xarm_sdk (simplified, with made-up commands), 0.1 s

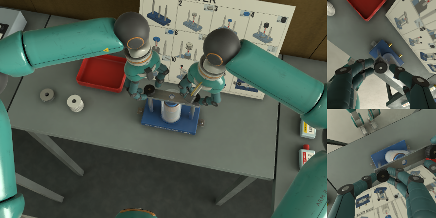R 488 -106 166, 1 11 -99, 43 90 10, 19, tips 0 -17 143, 12 20 147, -12 18 147. L 500 22 167, -1 -11 -99, 62 -78 8, 33, tips 0 26 145, 12 -25 146, -12 -25 146. Base. Camera 116 -65 905, 40 5 -91, 13 -99 0
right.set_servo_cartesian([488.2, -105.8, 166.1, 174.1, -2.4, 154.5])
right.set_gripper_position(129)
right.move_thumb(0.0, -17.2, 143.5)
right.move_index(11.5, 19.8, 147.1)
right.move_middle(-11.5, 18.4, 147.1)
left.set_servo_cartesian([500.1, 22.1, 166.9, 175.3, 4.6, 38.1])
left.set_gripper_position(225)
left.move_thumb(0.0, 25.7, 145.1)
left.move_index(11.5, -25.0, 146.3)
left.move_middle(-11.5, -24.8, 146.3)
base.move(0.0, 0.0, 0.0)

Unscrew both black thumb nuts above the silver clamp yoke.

right.set_servo_cartesian([487.0, -103.7, 167.1, 173.2, 1.0, 182.6])
right.set_gripper_position(31)
right.move_thumb(0.0, 1.2, 135.5)
right.move_index(11.5, -1.8, 138.4)
right.move_middle(-11.5, -3.0, 137.9)
left.set_servo_cartesian([498.8, 22.0, 166.7, 173.9, 1.6, 10.2])
left.set_gripper_position(228)
left.move_index(11.5, -24.9, 146.3)
left.move_middle(-11.5, -24.9, 146.3)
